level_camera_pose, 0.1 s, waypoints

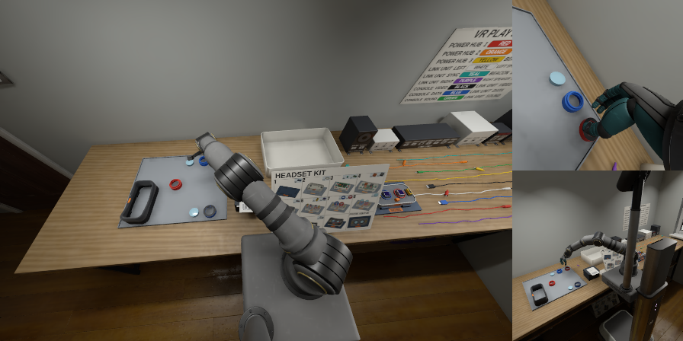R -231 657 546, -1 100 0, -36 0 93, 30, tips 13 18 104, 18 61 105, 3 60 106. Base. Head -5 55. Camera 1540, 0 82 57, 100 0 0
R442664387499600500464500593030t500500500i500500500m500500500 B500500500 E500500

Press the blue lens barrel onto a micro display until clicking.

R442664387500600500464500593030t500499500 B537539501 E499499
